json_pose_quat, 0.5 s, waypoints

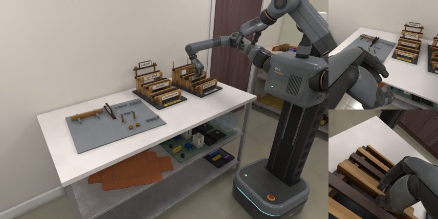R 237 -693 119, -3 -19 -98, -28 94 -17, 5, tips 16 36 123, 24 57 125, 6 57 124, -13 55 120. L 467 -4 519, -40 -34 -85, -76 64 10, 29, tips 17 -24 123, 26 -70 125, 6 -70 124, -15 -70 121. Base. Camera 1231 711 728, -38 -79 -48, -90 44 -3
{"right": {"position": [0.237, -0.693, 0.119], "rotation": [0.030, 0.138, -0.986, 0.092], "gripper": 0.005, "thumb": [0.016, 0.036, 0.123], "index": [0.024, 0.057, 0.125], "middle": [0.006, 0.057, 0.124], "ring": [-0.013, 0.055, 0.120]}, "left": {"position": [0.467, -0.004, 0.519], "rotation": [0.265, 0.418, -0.866, 0.069], "gripper": 0.029, "thumb": [0.017, -0.024, 0.123], "index": [0.026, -0.070, 0.125], "middle": [0.006, -0.070, 0.124], "ring": [-0.015, -0.070, 0.121]}, "base": [0.000, 0.000, 0.000]}

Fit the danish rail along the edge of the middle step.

{"right": {"position": [0.237, -0.693, 0.125], "gripper": 0.008, "thumb": [0.016, 0.035, 0.123], "index": [0.024, 0.059, 0.125], "middle": [0.006, 0.057, 0.123], "ring": [-0.013, 0.057, 0.120]}, "left": {"rotation": [0.265, 0.415, -0.868, 0.067], "index": [0.025, -0.069, 0.125], "ring": [-0.014, -0.071, 0.121]}}
